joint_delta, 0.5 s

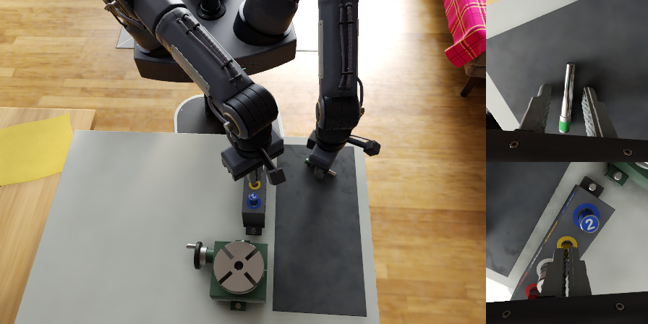R joints -30 62 -3 48 -15 79 7, 581 52 126, 1 1 -100, 44 -90 0, 3. L joints -11 44 -18 89 -10 48 58, 523 223 13, 0 0 -100, 81 -59 0, 33. Torso joints 506. Camera 957 20 874, -48 2 -88, 12 99 -5

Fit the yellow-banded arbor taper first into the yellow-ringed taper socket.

R505513499505500491500504 L501501501493501507498500 T498
